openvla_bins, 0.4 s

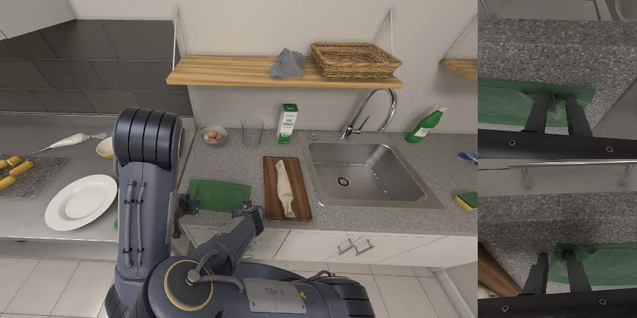R 30 208 723, -1 12 99, -100 2 -1, 22. L -202 188 740, 7 12 99, -99 -9 8, 22. Base. Head 3 48. Camera 694, 0 -67 -74

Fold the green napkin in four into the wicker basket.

128 121 120 125 128 128 52 128 122 120 125 128 128 50 128 128 128 128 128
